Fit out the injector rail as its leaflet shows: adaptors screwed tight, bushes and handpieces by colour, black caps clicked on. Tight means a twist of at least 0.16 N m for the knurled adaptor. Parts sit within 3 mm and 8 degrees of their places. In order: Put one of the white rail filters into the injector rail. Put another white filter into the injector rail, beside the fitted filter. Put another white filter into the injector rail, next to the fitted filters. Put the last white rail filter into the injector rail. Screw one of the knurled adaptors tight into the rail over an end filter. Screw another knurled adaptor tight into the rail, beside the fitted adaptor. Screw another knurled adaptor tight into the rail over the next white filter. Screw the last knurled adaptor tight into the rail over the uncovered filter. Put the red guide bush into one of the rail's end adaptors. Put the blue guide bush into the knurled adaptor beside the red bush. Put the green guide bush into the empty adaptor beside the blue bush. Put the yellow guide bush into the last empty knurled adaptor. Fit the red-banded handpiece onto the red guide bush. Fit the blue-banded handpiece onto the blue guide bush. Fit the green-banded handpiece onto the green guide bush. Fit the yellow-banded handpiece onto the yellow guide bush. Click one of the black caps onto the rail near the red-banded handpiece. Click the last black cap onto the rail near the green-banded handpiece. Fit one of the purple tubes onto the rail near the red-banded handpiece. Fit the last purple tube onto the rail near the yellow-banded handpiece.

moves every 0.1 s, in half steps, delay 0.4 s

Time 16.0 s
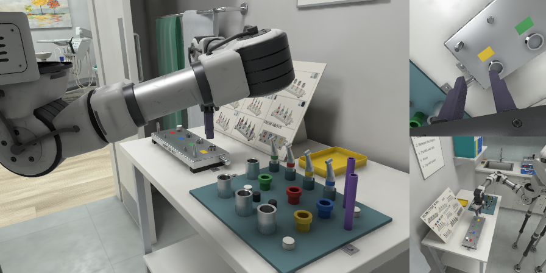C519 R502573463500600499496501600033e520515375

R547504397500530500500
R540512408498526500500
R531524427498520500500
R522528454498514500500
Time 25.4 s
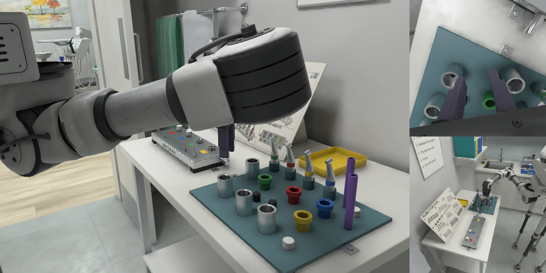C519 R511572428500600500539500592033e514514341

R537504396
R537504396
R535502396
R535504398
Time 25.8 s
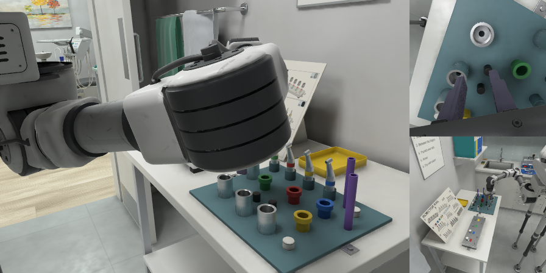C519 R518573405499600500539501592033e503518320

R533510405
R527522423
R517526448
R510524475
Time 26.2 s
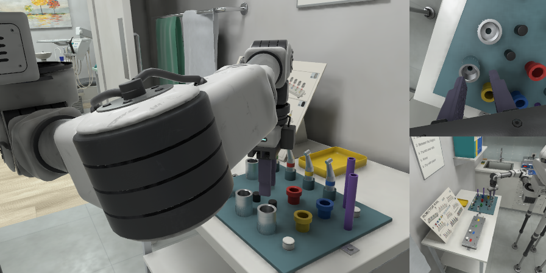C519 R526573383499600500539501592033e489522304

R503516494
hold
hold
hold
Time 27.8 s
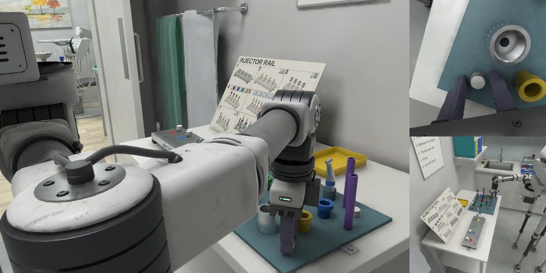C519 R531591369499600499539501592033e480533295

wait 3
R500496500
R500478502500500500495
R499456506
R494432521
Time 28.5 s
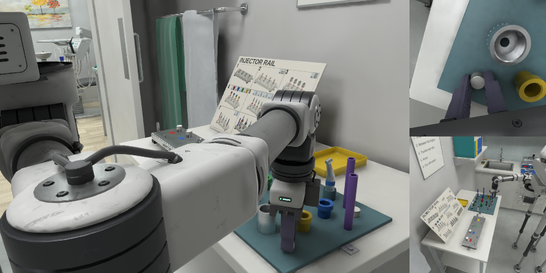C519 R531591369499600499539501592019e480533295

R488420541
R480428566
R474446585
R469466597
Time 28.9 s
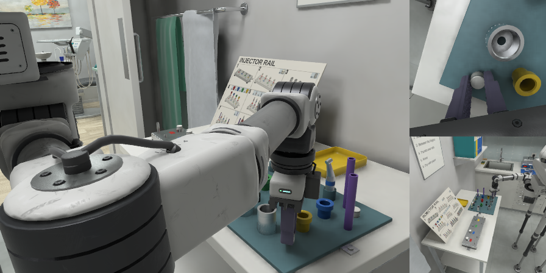C519 R531586369499600499539501592019e480530296

R467480601
R467490603
R468496605
R468500605
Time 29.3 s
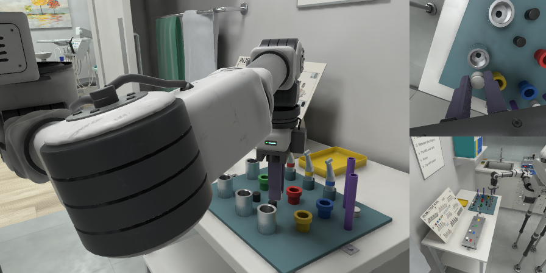C519 R527572382500600499539501592019e487521302

R468502605
R467502603
R467504603
R466506606
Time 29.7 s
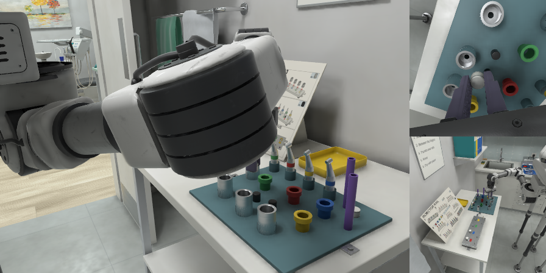C519 R520569404500600499539501592019e501516317

R468506605
R467506603
R467508603
R467510603
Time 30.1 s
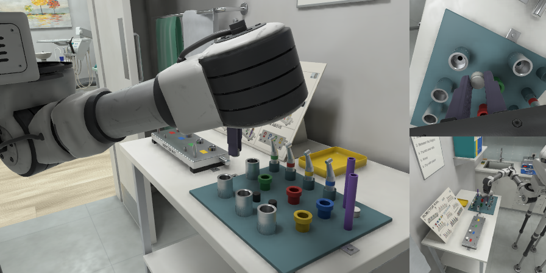C519 R513569426499600499539501592019e512513337

R468510605
R468510605
R467510603
R469512603
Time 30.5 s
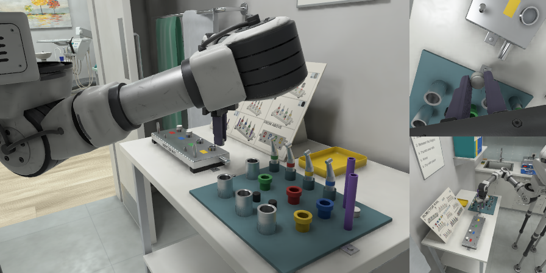C519 R506571449499600499539502592019e518511360

R469514599
R474522583
R483530560
R493528531
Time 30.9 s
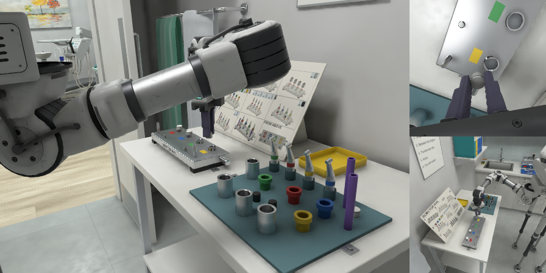C519 R499573471499600498539502592019e519512384

R497520510
hold
R500502500
hold
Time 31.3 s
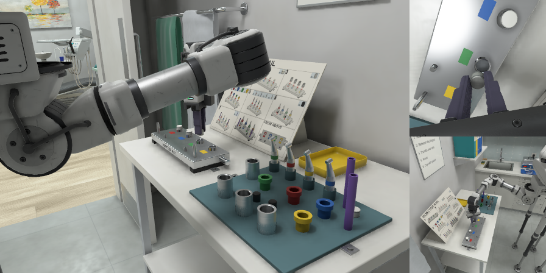C519 R494577489499600499539502592019e515515402

hold
R502504500
R502506500
R500510500
R500510500
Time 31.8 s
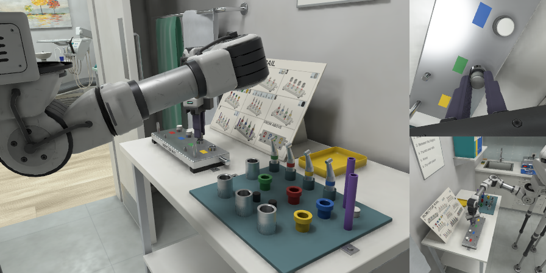C519 R493580490500600499539501592019e515517403

R500510500
R500510500
hold
hold
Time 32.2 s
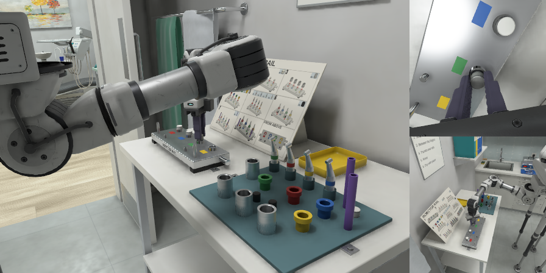C519 R493582490500600499539501592019e515517403

hold
R500502500500500500510
hold
hold
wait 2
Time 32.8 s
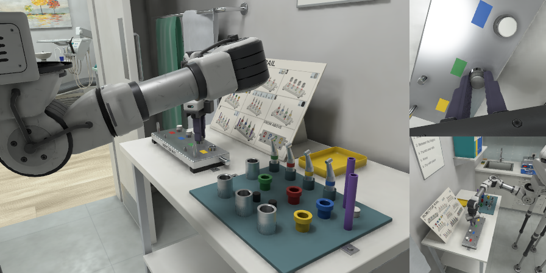C519 R493583490500600499539501592019e516518404

hold
R500490500
R500474500
R505468493
R517476484500502502500
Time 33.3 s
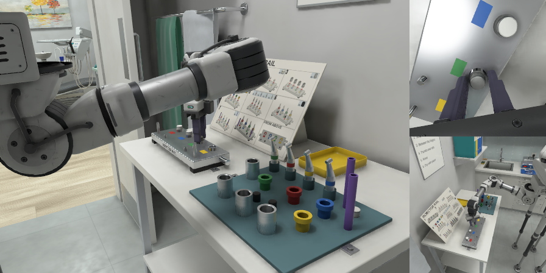C519 R493583490500600499539501592029e516518404

R524486476
R528490473502502504500
R527492471502502504500
R527494471502502504500
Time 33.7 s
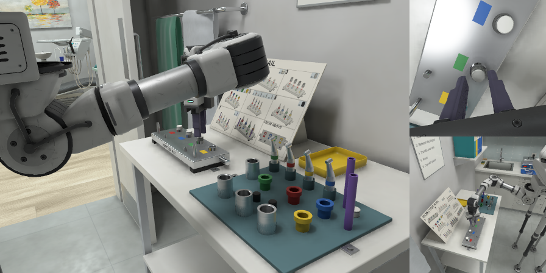C519 R494578489499600499539501592029e515516403

R531494469500502504500
R540490460502504504500
R554486449503506506500
R565482438503506508500
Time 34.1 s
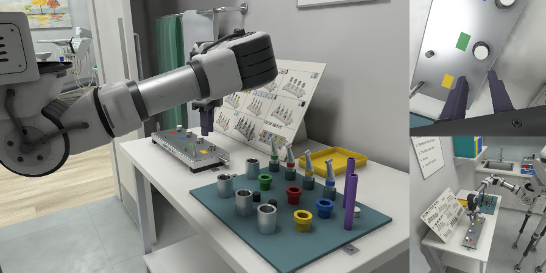C519 R500576483497600501541501591029e518516395

R574478433503506510500
R578474432505506510500
R574472437505506508500
R567472446503506506500
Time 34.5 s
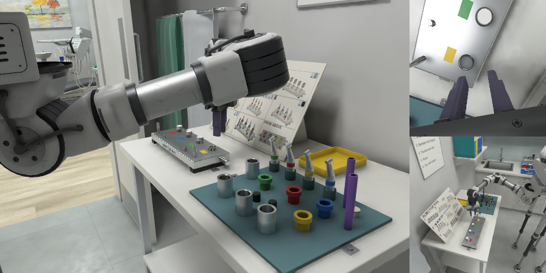C519 R510574474493600503544501590029e520516385

R554476457503504506500
R541482468502504504500
R534486475502504504500
R530486477
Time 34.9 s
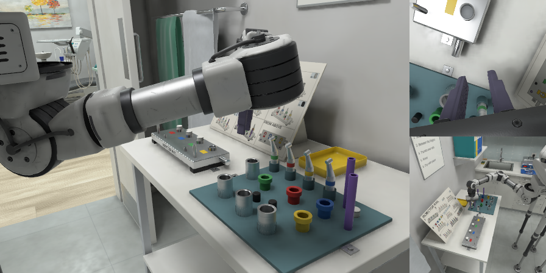C519 R525568460487599507548500588029e521517369

R532490477500502502500
R532494477500502504500
R532498477502502504500
R532500475502502502500
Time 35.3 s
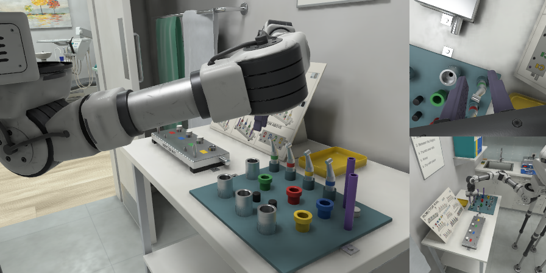C519 R534564453484598509550500587029e520518362

R532500475502504502500
R530500475500502504500
R530500475500502504500
R530500475502502504500
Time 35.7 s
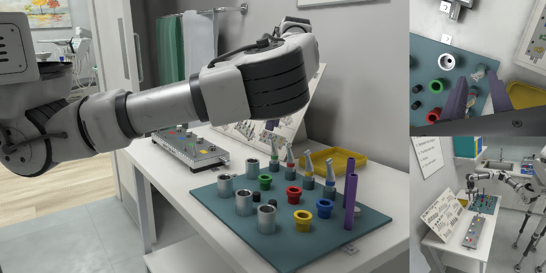C519 R541563448482598510551500586029e520518359

R532500473502504502500
R532500473502504502500
R530500473502502504500
R530502475502502504500
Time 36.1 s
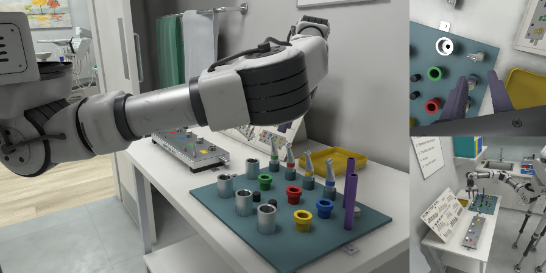C519 R547563443479597512553501585029e520520357

R530504473
R530506473500502502500
R528506473502504504500
R528506473
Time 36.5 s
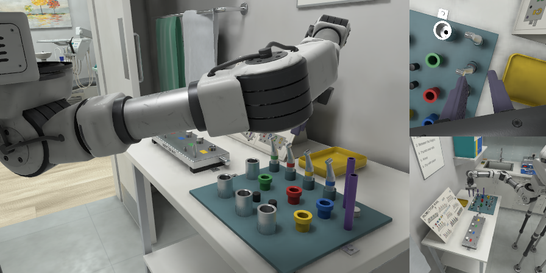C519 R554563437477596514554501584029e520521354

R529506471502502502500
R527506471502502504500
R525508472
R525508470500502502500
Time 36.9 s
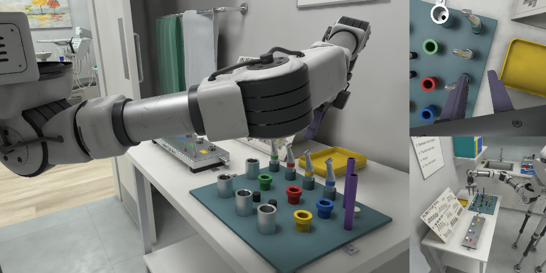C519 R560564432475596516556501583029e520523353

R525510468502504504500
R527510465
R531512461502504504500
R534512453502504504500
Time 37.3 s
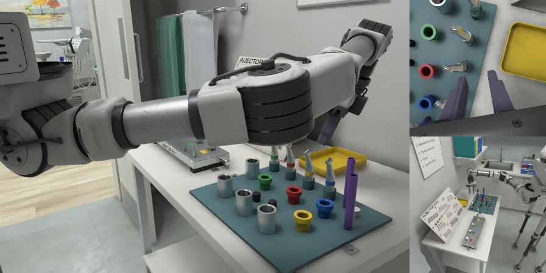C519 R566566426474595518557501582029e520524351

R534514451502504504500
R530512459502502504500
R525510468502502504500
R521508470502502502500
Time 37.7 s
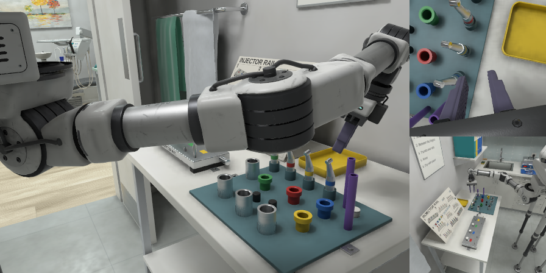C519 R572568418471594520560501580029e520526350

R519508466502502502500
R515510464502502502500
R509510463502502502500
R500510462500502502500
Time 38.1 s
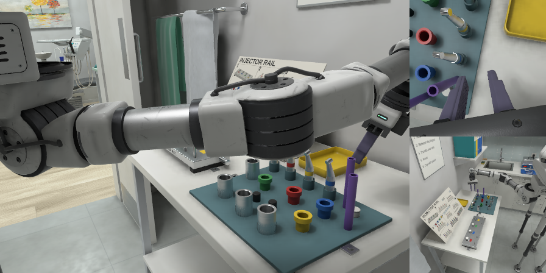C519 R578570409469592523561501579029e520528350

R491510463500502502500
R481512468
R473510470
R470510475
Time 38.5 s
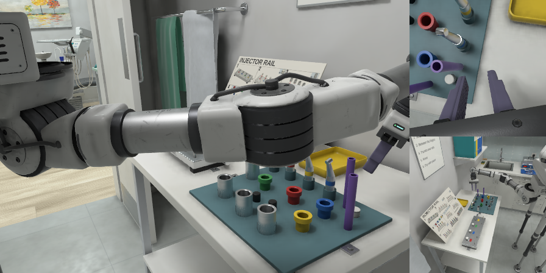C519 R581572401468591525562500578029e519530348

R468510479
R466512481
R472508484e485500467
Re491494485
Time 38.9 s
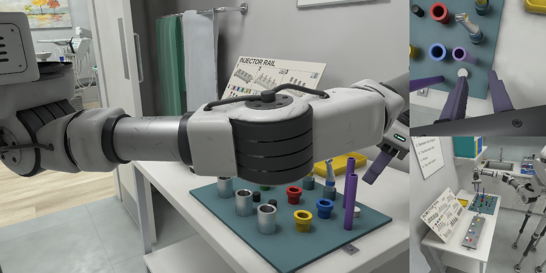C519 R576575395468591525563501578029e517532339

hold
R500502500
hold
R498504498
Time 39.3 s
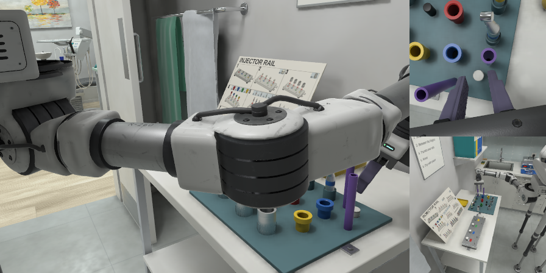C519 R570576391468591525563501578029e513533330

R496510498
R496512498
hold
hold
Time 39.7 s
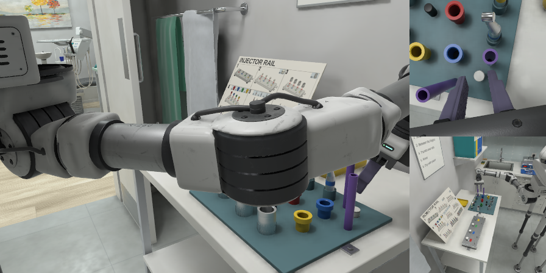C519 R570576391468591525563501578029e512532330

hold
R500514500
R500526500
R500532500
R500528500
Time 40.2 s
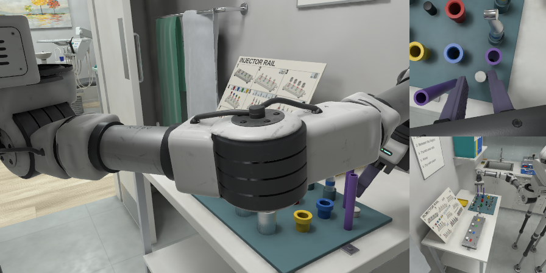C519 R569578391468591525563501578029e512533329

R500524500
R500520500
R500518500
R500516500
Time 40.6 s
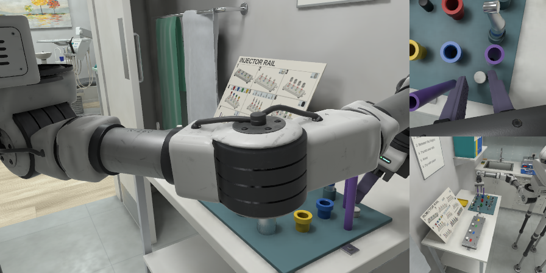C519 R569583391468591525563501578029e512535329

R500516500
R500516500
R500510500
hold
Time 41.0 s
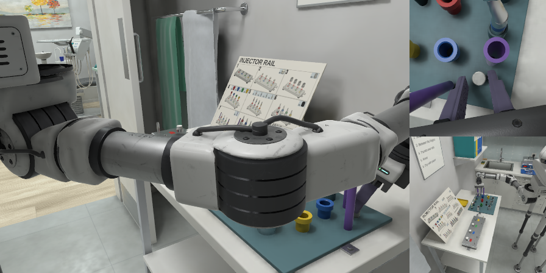C519 R569587391468591525563501578029e512538329

hold
R500500500500500500487
hold
hold
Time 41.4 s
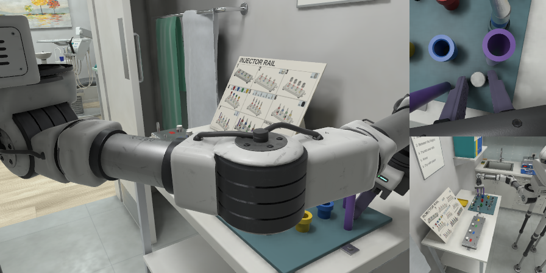C519 R569590391468591525563501578029e512539329

hold
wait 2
R504494502
R513484505500500500495
R521478510
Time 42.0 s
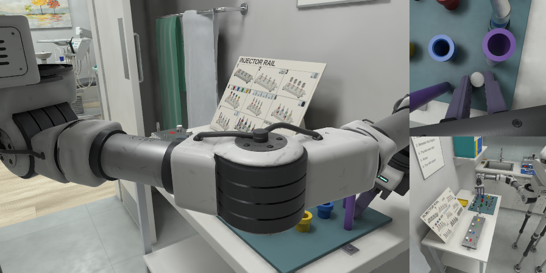C519 R569590391468591525563501578019e512539329

R529480513
R530482519
R528482523
R524480526
R521480528
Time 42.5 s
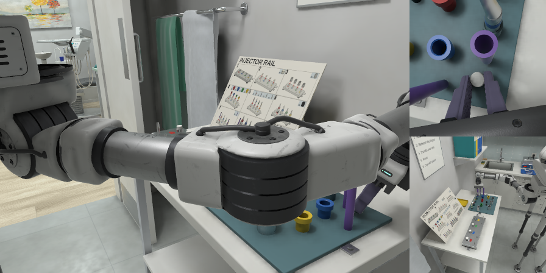C519 R572587392468591525563501578019e513538331

R513482531500498500500
R505482536
R497480534500496500500
R491480533500496500500
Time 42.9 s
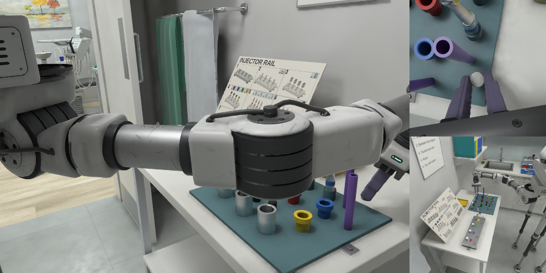C519 R578583396467591525563501578019e517536340

R485480534500494500500
R483480532500494500500
R483480530502494500500
R481482530502496500500
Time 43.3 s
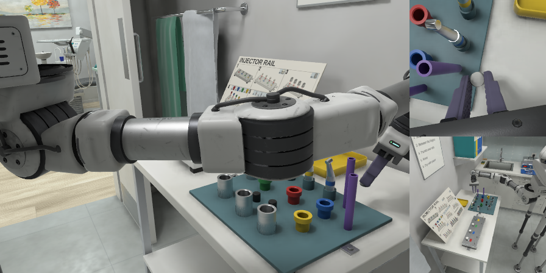C519 R579579403467591525561501579019e519533347

R481482530500496500500
R479482530500494500500
R477482532500494500500
R477480532500494500500
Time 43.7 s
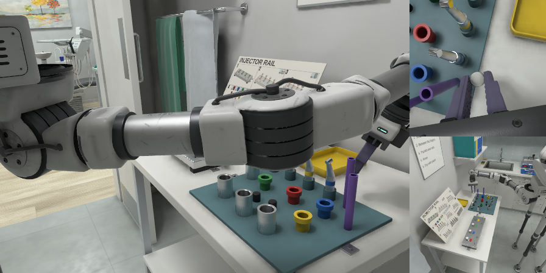C519 R576575410466591524558501582019e520532349

R475480534500494500500
R475482534500494500500
R477484532500494500500
R477486530500494502500
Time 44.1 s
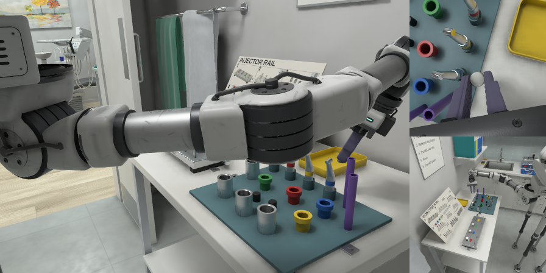C519 R571571417465591522555500584019e520530350

R477486530500494502500
R475488530500494500500
R473488531500494500500
R473490531500494500500
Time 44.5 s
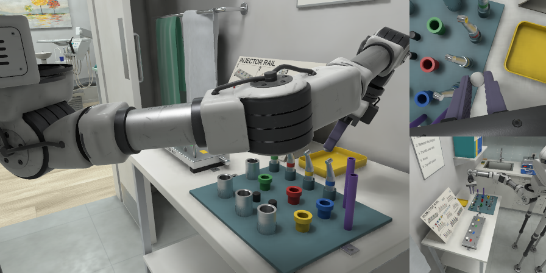C519 R566567424465591520551500586019e520528353

R467488537500492500500
R454486550502490500500
R444486563502488500500
R435488574500486500500
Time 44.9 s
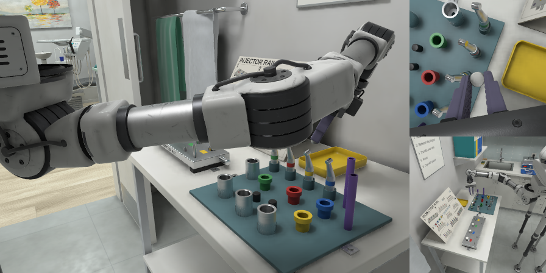C519 R561565430463591519547501588019e521527355

R429494579500484500500e506488548
R425498577500484500500
R422506573500484500500
R418516570500484502500
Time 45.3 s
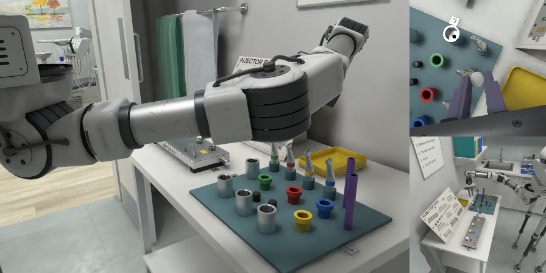C519 R552562440462591517541500591019e521526360

R415524562500484502500
R415532554500486500500
R414540544502488500500
R411548536502488500500
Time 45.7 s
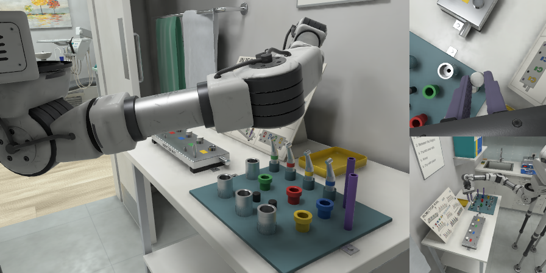C519 R536561457461591511529501596019e522524369

R418550530500488502500
R434544522500490502500
R455534512500494500500
R476522504
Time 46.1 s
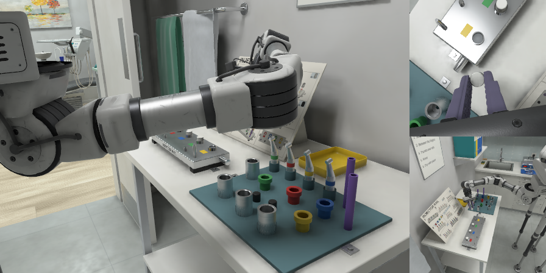C519 R518568469460591507519501598019e523528377

R492514501
R498506500
hold
hold
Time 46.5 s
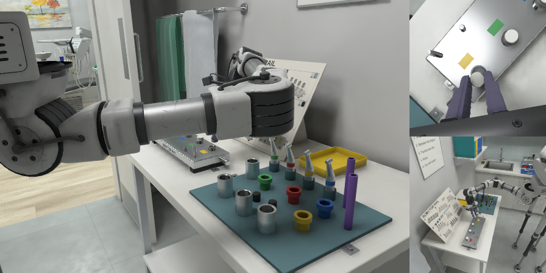C519 R503578473459591504512501599019e523533381

R502502500
R502508500
R500510500
R500510500
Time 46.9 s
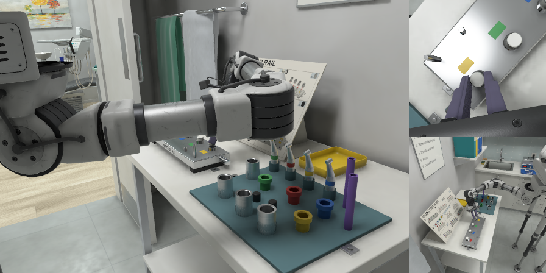C519 R502579474459591504512501599019e523533382

R500510500
R500510500
hold
hold
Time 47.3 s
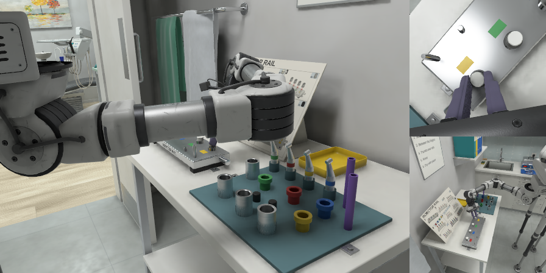C519 R502581474459591504512501599019e523534381

R500502500500500500512
hold
hold
hold
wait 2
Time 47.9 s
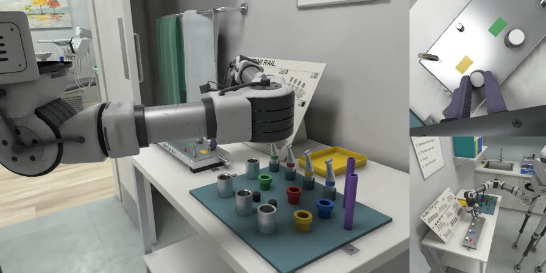C519 R502582474459591504512501599019e523535381

R500496500
R502478498
R507458491500500496518
R525448466499500488500e499454468
R542452438498500478500
